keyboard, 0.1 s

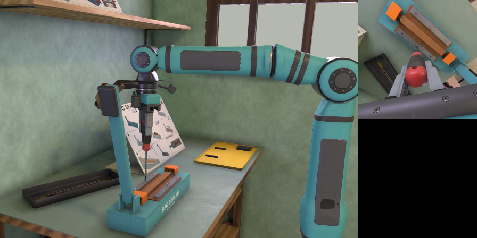R -98 260 1034, 0 100 0, 51 1 -86, 31. Camera 1305, 1 21 98, 100 -3 0

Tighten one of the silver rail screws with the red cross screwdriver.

> e12 x9
